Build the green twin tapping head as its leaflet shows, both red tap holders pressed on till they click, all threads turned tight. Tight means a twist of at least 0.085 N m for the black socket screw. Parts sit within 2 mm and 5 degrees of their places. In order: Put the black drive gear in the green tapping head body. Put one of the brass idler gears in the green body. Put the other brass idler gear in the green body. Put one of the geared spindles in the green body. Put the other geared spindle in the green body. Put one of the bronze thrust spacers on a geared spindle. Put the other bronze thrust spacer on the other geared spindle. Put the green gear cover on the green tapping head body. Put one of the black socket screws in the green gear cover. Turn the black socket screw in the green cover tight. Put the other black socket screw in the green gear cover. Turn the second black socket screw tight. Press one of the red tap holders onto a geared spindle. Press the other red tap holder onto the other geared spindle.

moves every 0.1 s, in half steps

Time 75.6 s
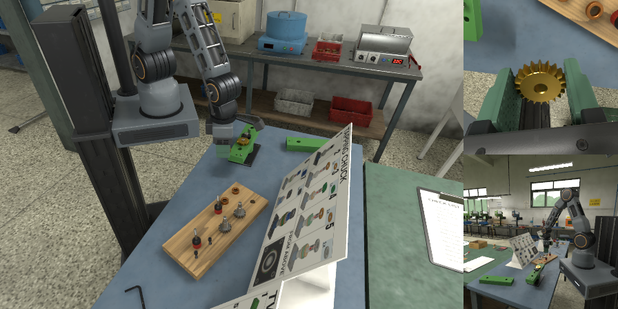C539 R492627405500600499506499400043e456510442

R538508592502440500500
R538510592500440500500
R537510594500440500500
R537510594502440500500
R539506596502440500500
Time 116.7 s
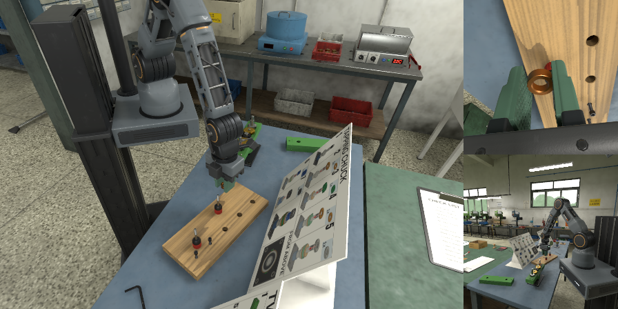C539 R493641382500600500577499436022e465523422

R500474500
hold
hold
R500500500
R500496502
R504480512
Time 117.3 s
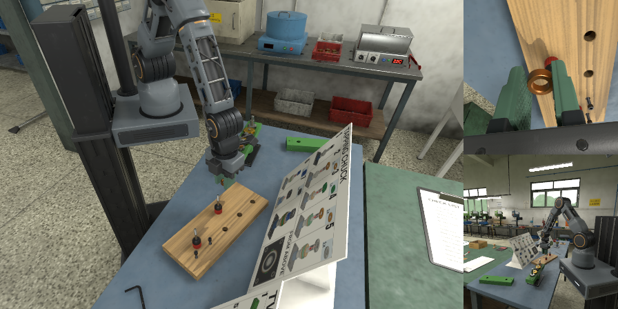C539 R493639383500600500577500436022e463521424

R508462527500498500500
R513454551500496500500
R520454574500492500500
R527456597500490500500
R531460613500488502500
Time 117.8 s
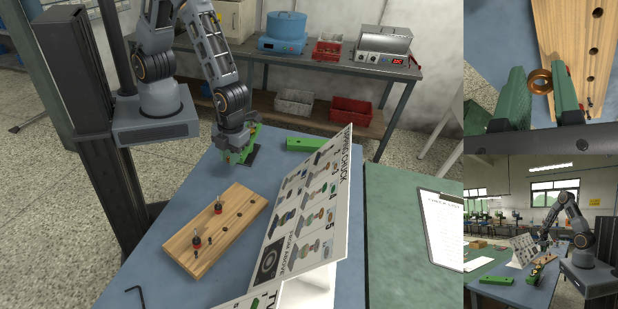C539 R497628398500600499580499440022e459513437

R534466623502486502500
R535472627502484500500
R535478629502484500500
R537482628502484500500
R537490626502484500500
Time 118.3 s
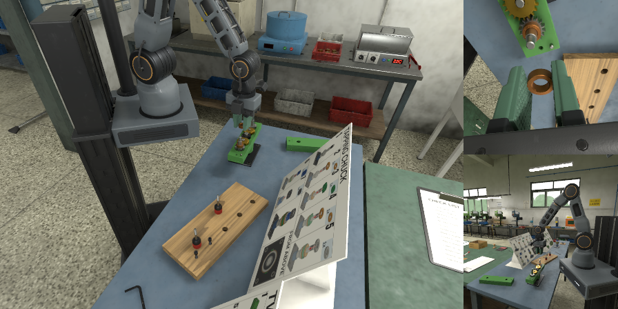C539 R507621432500600499588500452022e456507454

R535496625502486500500
R533506613502488500500
R529514599502488500500
R525526581502490500500
R521534564502494500500
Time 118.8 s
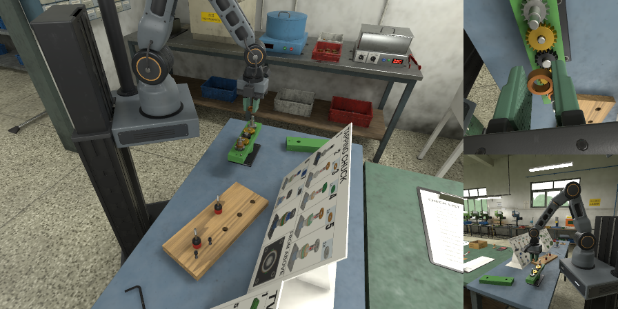C539 R515623460500600499593500463022e461508462

R513540539502496500500
R507538519502496500500
R503524508
hold
hold
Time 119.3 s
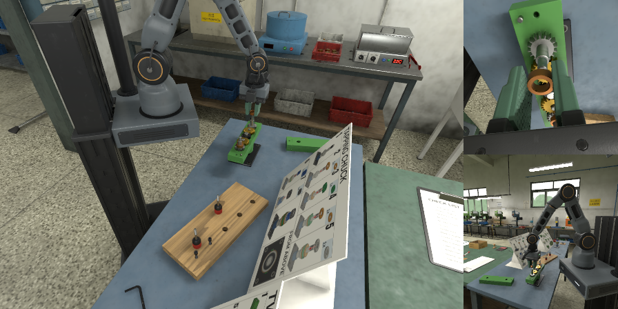C539 R517630465500600500594500465022e468511464

hold
R502502500
R502508500
R502510498
R502510498
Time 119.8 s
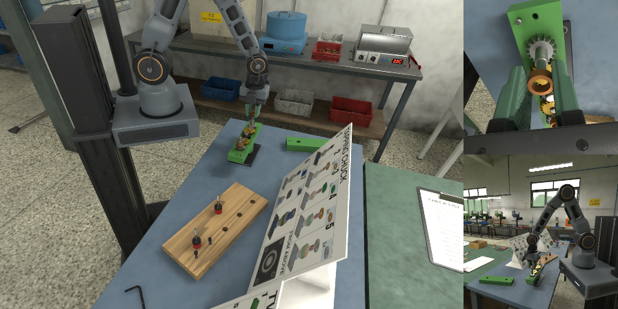C539 R518632465500600500594500465022e469512464

R502510500
R500510500
R500510500
R500510500
R500510500
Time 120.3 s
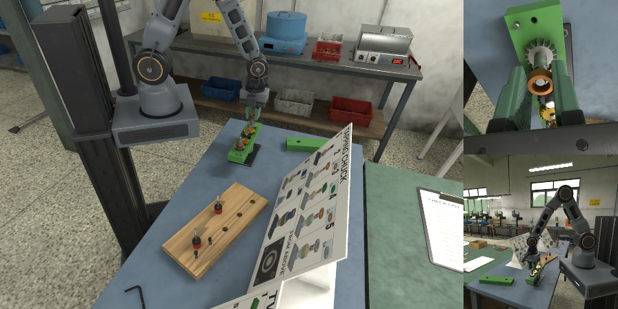C539 R518634465500600500594500465022e472513464

R500510500
R500510500
R500510500
R500510500
R500510500
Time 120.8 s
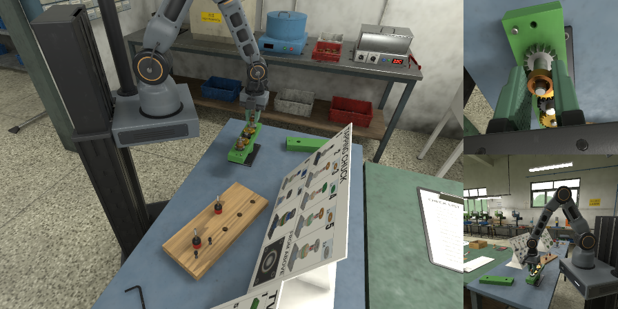C539 R518637465500600500594500465022e474515464

R500510500
R500512500
R500510500
R500510500
R500510500
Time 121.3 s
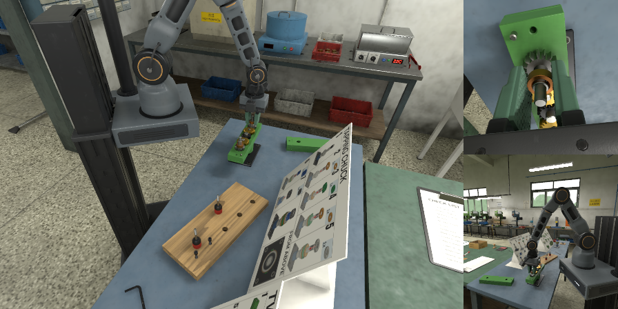C539 R518640465500600500594500465022e476516465

R500510498
R500510498
R500510500
R500510500
hold
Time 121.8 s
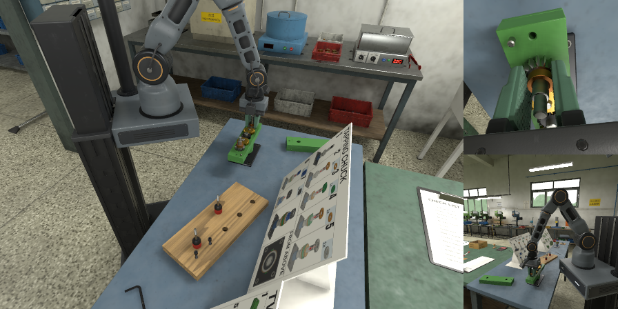C539 R518643465500600500594500465022e478518465

hold
R500500500500500500512
hold
hold
hold
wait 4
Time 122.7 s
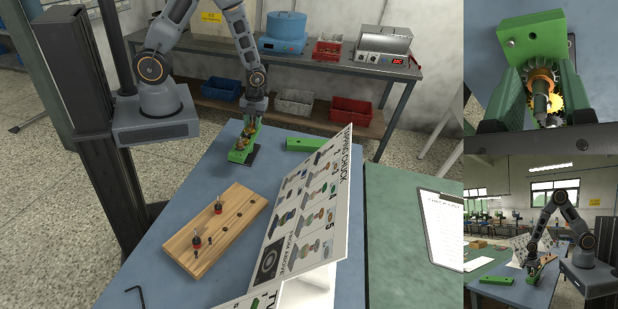C539 R518643465500600500594500465034e479518465

R500488500
R500478500
R500476500
R500476500
R504466501
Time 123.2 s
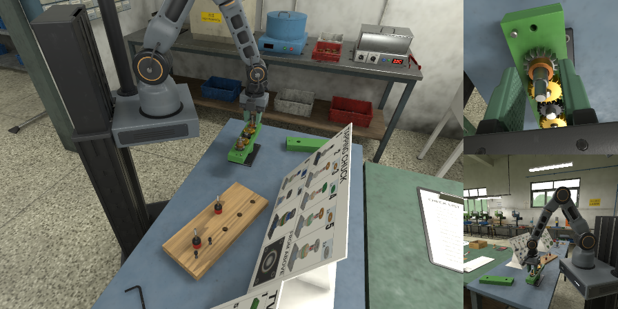C539 R518638465500600500594500465034e475515464

R515454506500504500540
R540452511500518500500
R564458514500532500500
R592478508500542500500
R609498502500552500500
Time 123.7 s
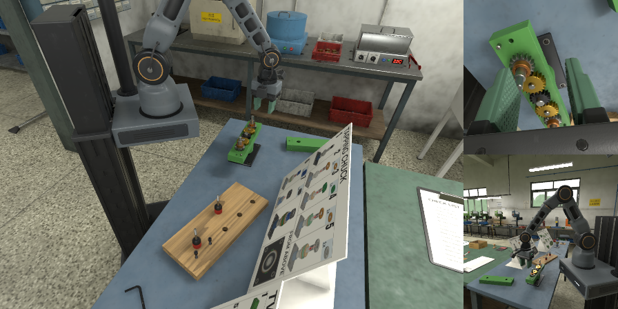C539 R531627467500600500584500446050e474515465

R614516493500558500500
R611526487500558500500
R605532482500558498500
R602538480500560498500
R600542481500558498500
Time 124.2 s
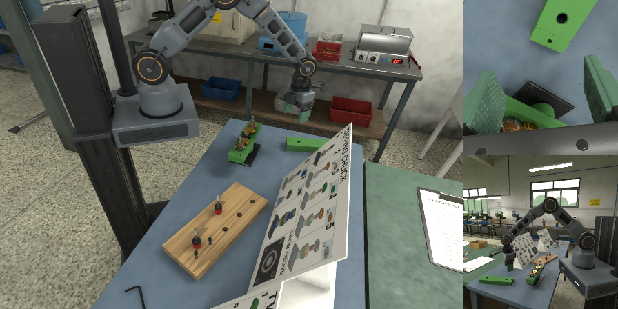C539 R560634464500600500544500410074e494532464

R598544481500556498500
R590544480500550498500
R580544481500544498500
R566544483500536498500
R555544487500530498500
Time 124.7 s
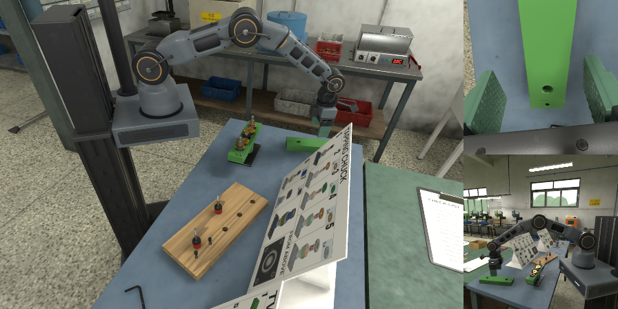C539 R583646459500600499502499400074e508557462

R539540491500522498500
R526536495500516500500
R512522496
hold
R500498500500500498500
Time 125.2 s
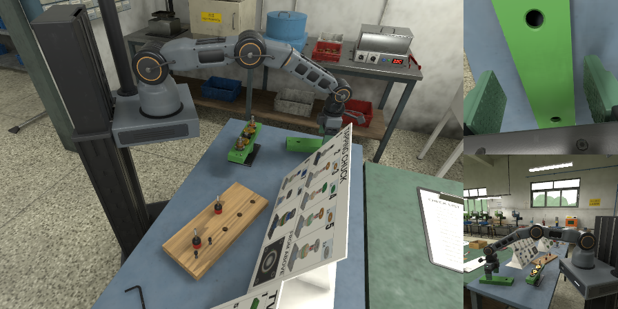C539 R589653457499600499489499401074e511570461

hold
hold
R507512495
R511524492
R509536493
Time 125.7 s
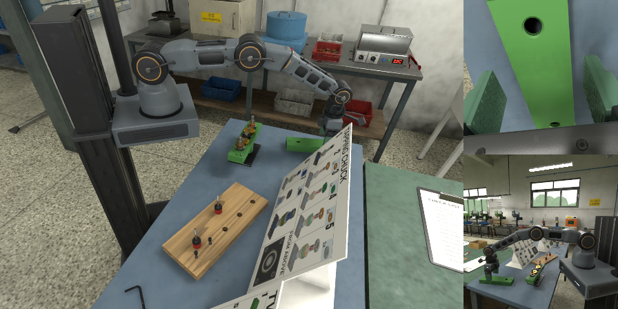C539 R590655456500600499489499401074e512573461

R506536497
R502530500
R500522500
R500512500
hold
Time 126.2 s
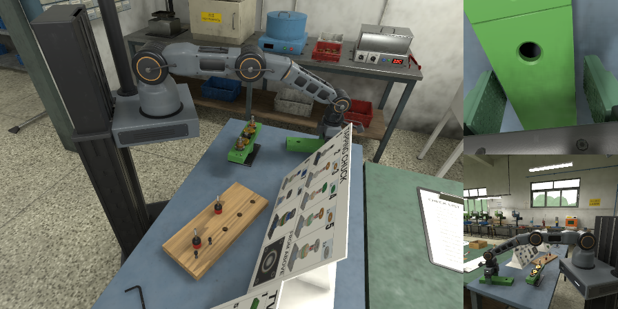C539 R591662456500600499489499401074e512581460

hold
R500500500502500500460
R500500500502500500460
R500500498500500500460
hold
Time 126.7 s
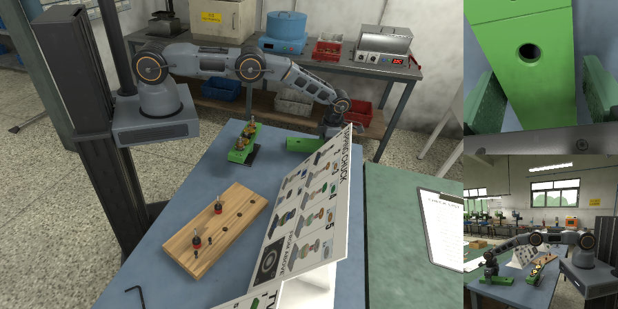C539 R591662456500600500489500401068e512581460

R500500500500500500460
R500500500500500500460
R500500500500500500490
R500500500500500500490
R500498500500500500490
R500488500
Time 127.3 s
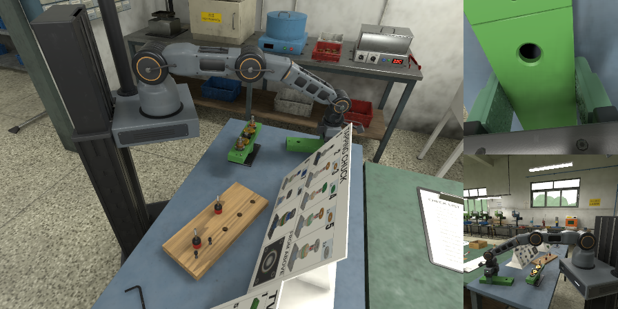C539 R591662456500600500489500401056e512581460

R500476500
R500462500
R500458500
R498468500
R498484500
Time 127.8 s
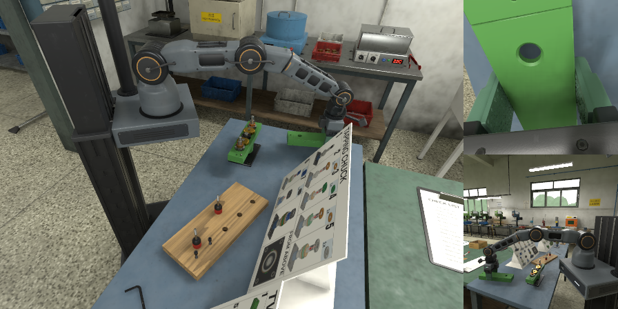C539 R591655456500600500489500401056e512574460

hold
hold
R490476499500498502500
R475454497500494502500
R455438494500484500500
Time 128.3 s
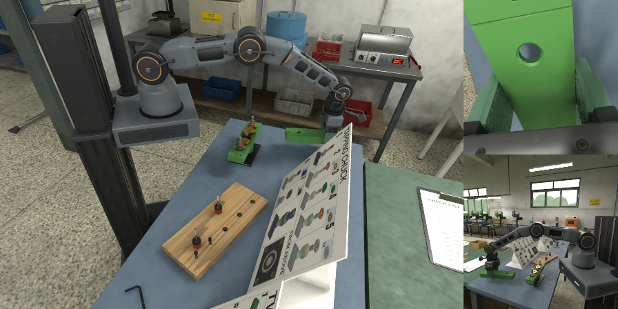C539 R587649455500600500492500400056e511567460

R432436491500472502500
R412432489500458502500
R398430489500448502500
R390434490500442502500
R386440493499440504500
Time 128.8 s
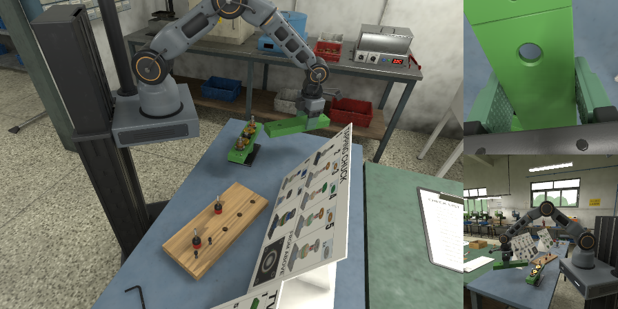C539 R562632453501600500537500407056e496534459

R384450495499440504500
R385456497499440504500
R383464501501442504500
R384472505500444502500
R390486506498450502500
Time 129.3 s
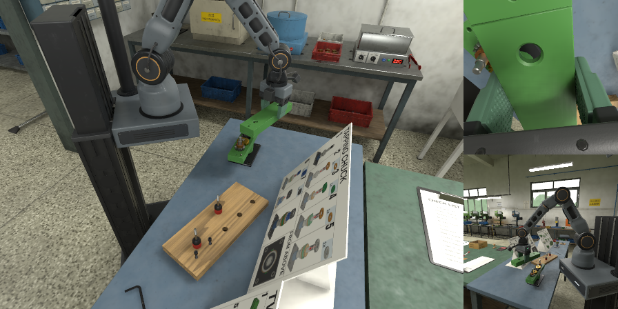C539 R531623454501600500579499439056e473514460

R400500507498456502500
R420518508500464502500
R441532508500470502500
R464538505498478502500
R482534502498486502500
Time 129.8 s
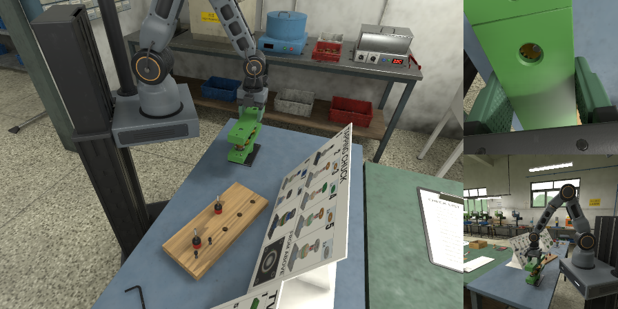C539 R515630456500600500593500464056e466511460

R492520501498492502500
hold
hold
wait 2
R500502500
R500506502498500498500
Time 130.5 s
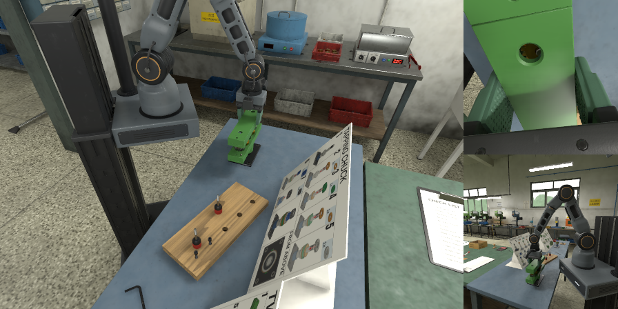C539 R514633456499600500594501466056e468512460

R502508502
R500508500
R500508498
R500508500
R500508500
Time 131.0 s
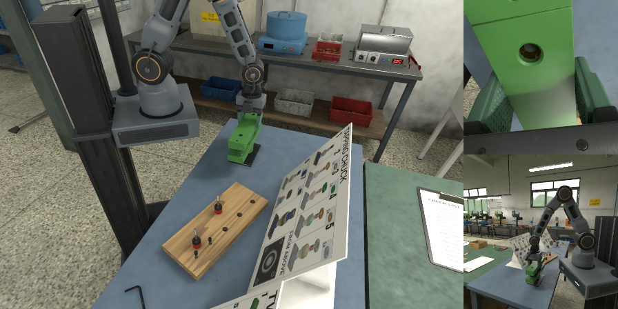C539 R514636456500600500594500466056e471513460

R500508500
R500508498
R500508500
R500508500
R498506500
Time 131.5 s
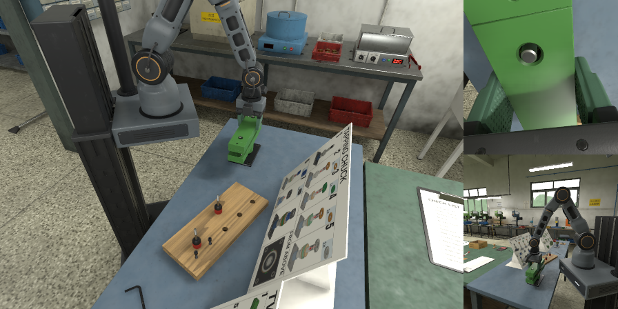C539 R514639456500600500594500466056e474515460

R498506498
R500508498
R500508500
R500510500
R500512498
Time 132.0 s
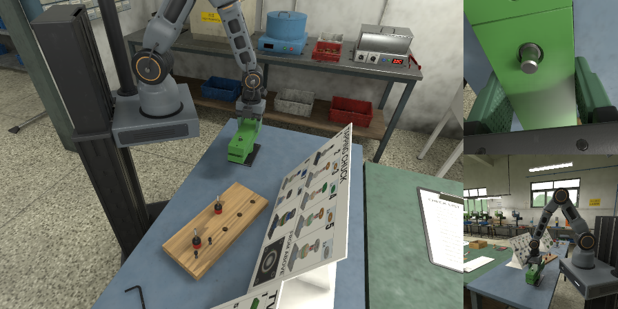C539 R514641456500600499594500466056e476516460

R500510498
R500508498
hold
hold
R500496498
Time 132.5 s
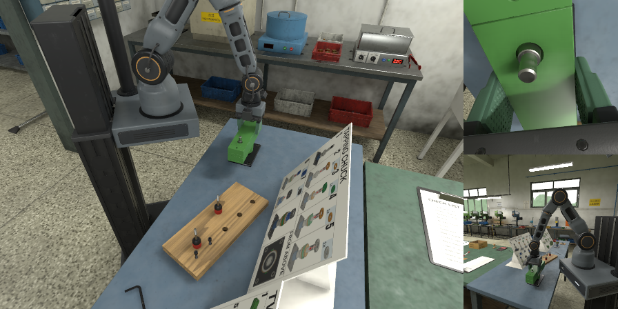C539 R514643456500600500594500465056e477517460

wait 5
R500500498500500500510
hold
hold
R500500498500498500500
hold
hold
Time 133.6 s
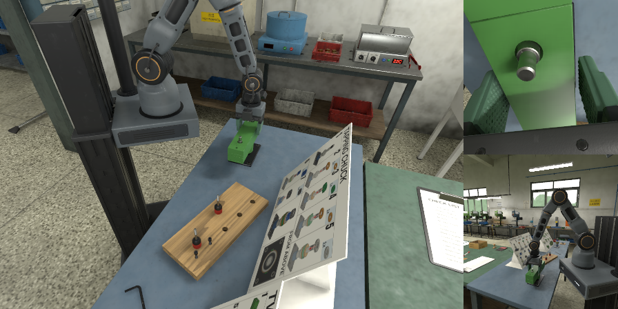C539 R514643456500600500594500466066e477517460

hold
hold
R500488500
R500476500
R500470500
R498470498
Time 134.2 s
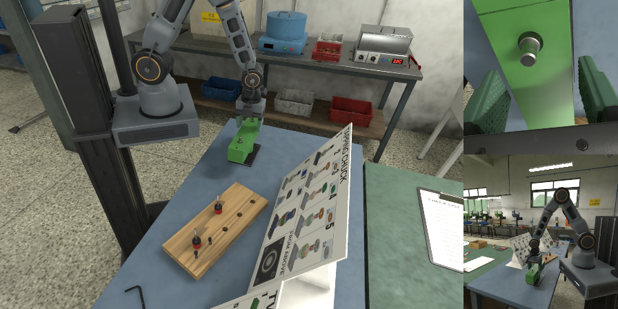C539 R514639456500600500594500466066e474515460

R497464492500502500500
R491456481500504500462
R480454458500510500500
R473458433500516500500
R466464408500522500500
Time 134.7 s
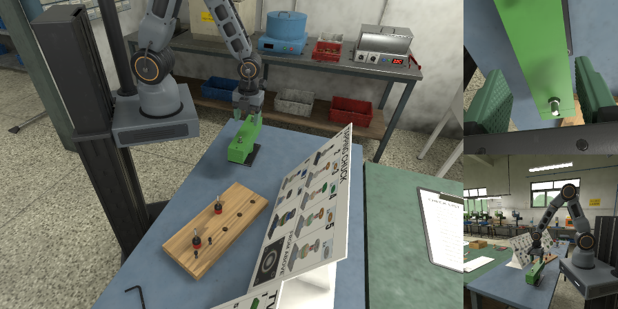C539 R510628447501600500591499459056e462509457

R459470390500526502500
R458476378498532502500
R461480372498536500500
R464492368498538500500
R468502363498538502500
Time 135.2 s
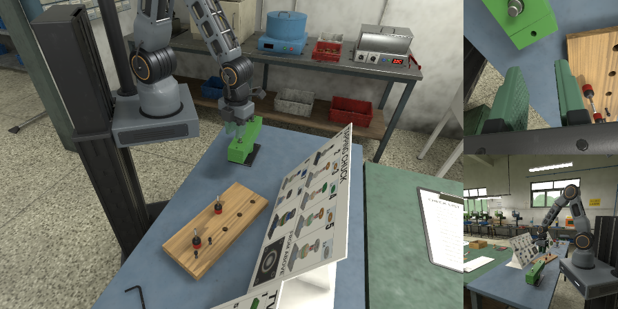C539 R500622416501600500575500434028e455508448

R470514363498540502500
R472522364498540500500
R472526364498540500500
R472524363498538500500
R474520362498538500500
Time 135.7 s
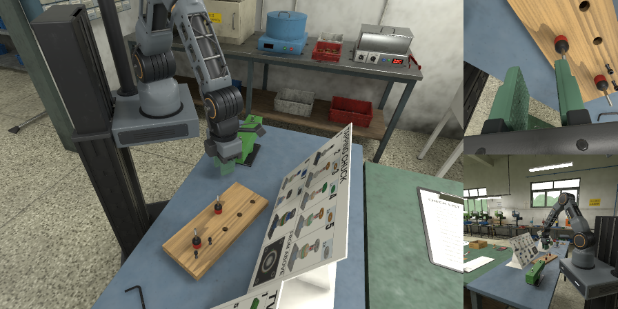C539 R491627380500600500547500412028e458516428

R474518364498536500500
R475518372498532502500
R477522384498528502500
R483544418498520500500
R490566451498514500500
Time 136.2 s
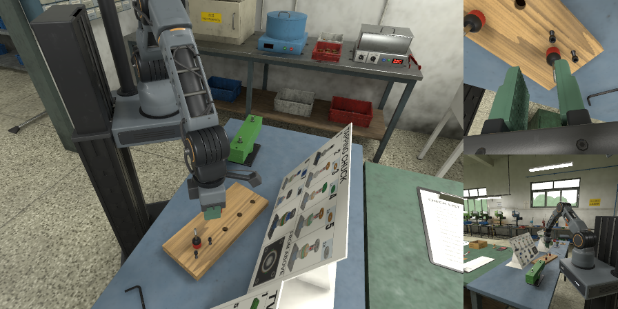C539 R485633349500600500522500402028e458530409

R495574476
R499570492
R502560500
R502546500
R500526500
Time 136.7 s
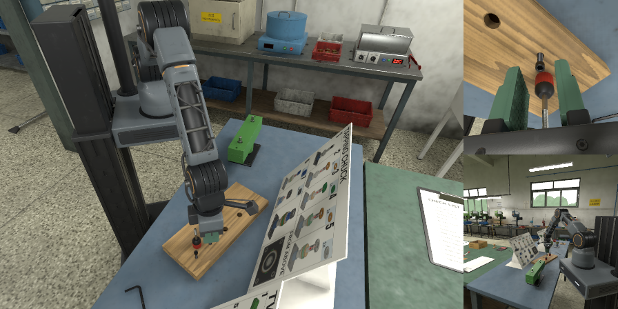C539 R484650346499600500519500402028e461541402

hold
hold
hold
R500508500
R498518500
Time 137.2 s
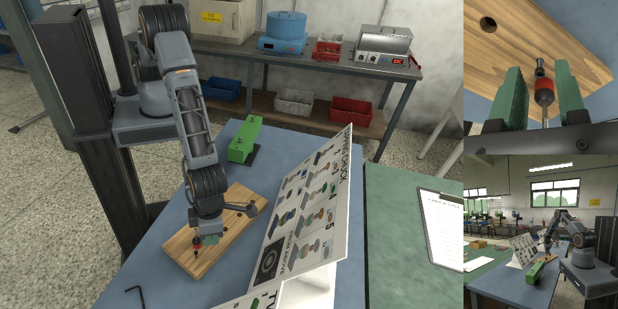C539 R484652346499600500519500402028e461542401

R498520500
R500516500
R500508500
hold
R500500500500502498472
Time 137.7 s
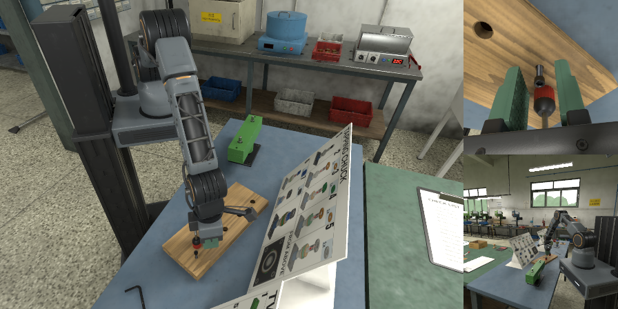C539 R484655346500600499519500402028e461544400

hold
R500500500500500500500
hold
hold
hold
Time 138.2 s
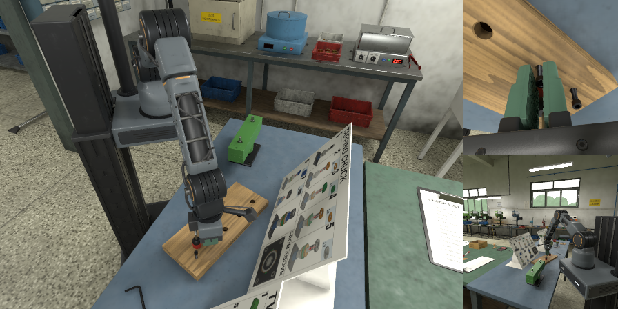C539 R484655346500600499518499402009e461544400

R500498500
R500486500
R500470500
R500454500
R500442500
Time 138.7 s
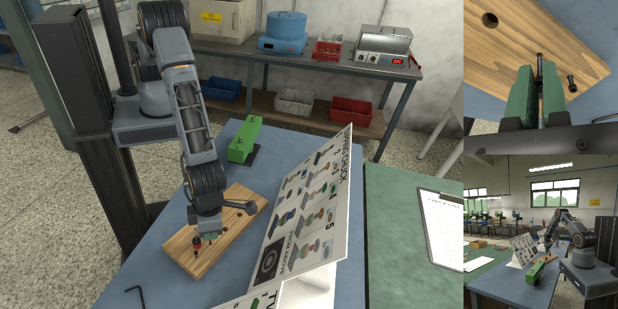C539 R484648346500600499518499402009e460540402

R500432500
R500428500
R500434502
R500444502
R500468500
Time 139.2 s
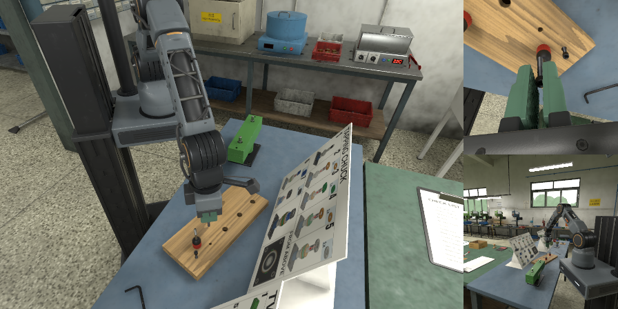C539 R484631346500600499518499402009e458531409

hold
hold
hold
R504480516500498500500
R508462533500494500500
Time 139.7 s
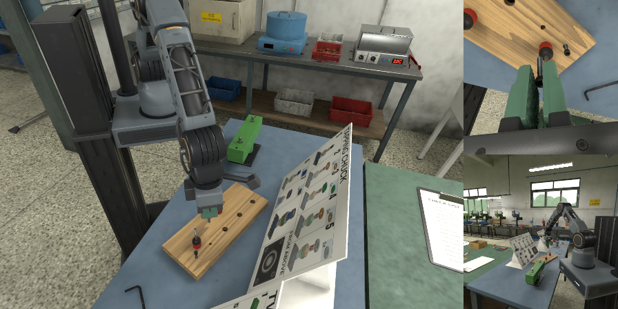C539 R484628348500600499519499402009e457529410

R514460561500484500500
R519470586502472500500
R527478609502460500500
R529482627500452500500
R530484635500448500500
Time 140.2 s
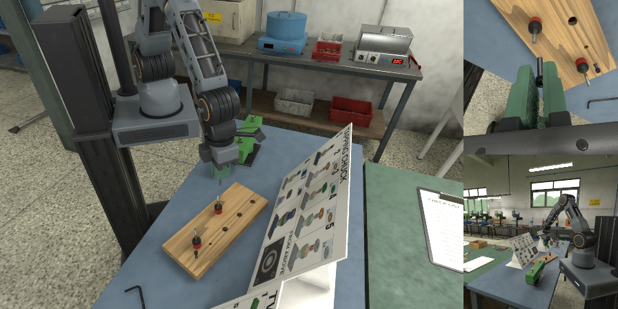C539 R491621375500600499550499414009e457516427

R530486635502444500500
R530488633502444502500
R529490631502446502500
R526496622502450500500
R524504608502456500500
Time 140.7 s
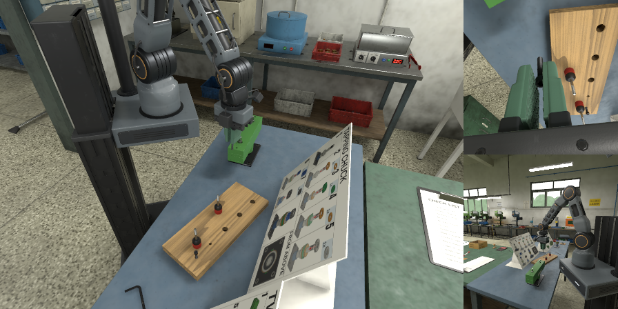C539 R499619409500600499585500447009e454508446

R520516590502466500500
R517528570502474500500
R512536545502480500500
R505538524500486500500
R501524510
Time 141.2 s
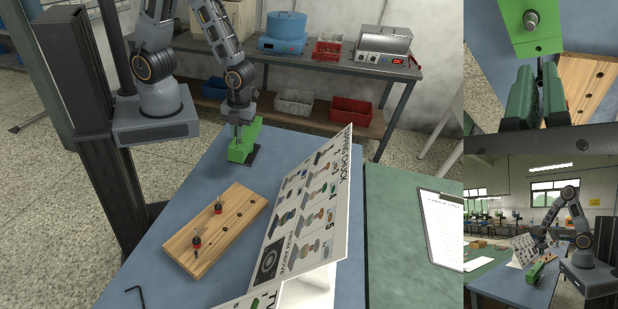C539 R502627423499600500594500465009e458509449

hold
hold
hold
R500504500502500498500
R500508500
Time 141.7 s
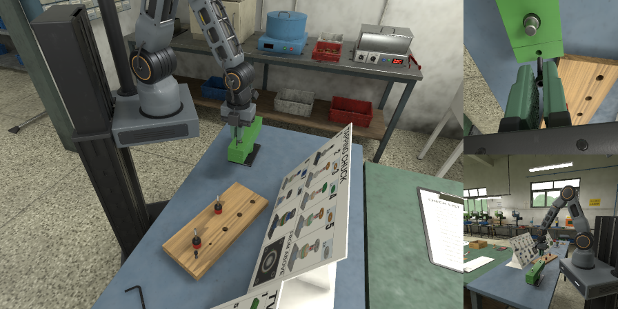C539 R502627423501600500594499465009e459509449

R500510500502498498500
R500510500502498498500
R498510500
R498510500
R500512500
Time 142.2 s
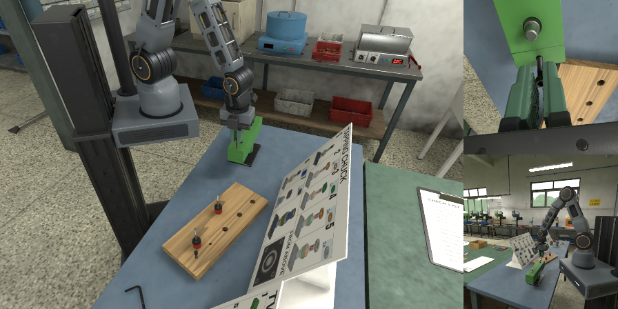C539 R502630423502600501594499466009e460510447

R500512500
R500510500
R500510500
R500510500
R500510500
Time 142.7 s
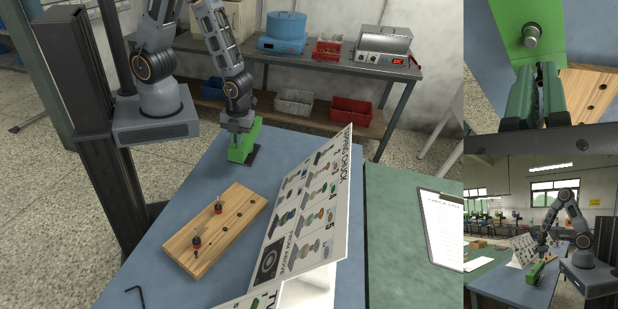C539 R502633423502600501594499466009e463511446

R500510500
R500510500
R500510500
R500510500
R500512500
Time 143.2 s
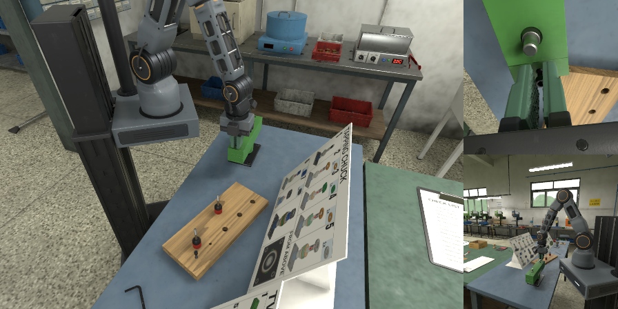C539 R502636423502600501594499466009e465512445

R500512500
R500510500
R500500500500500500500
R502498500500500500500
hold
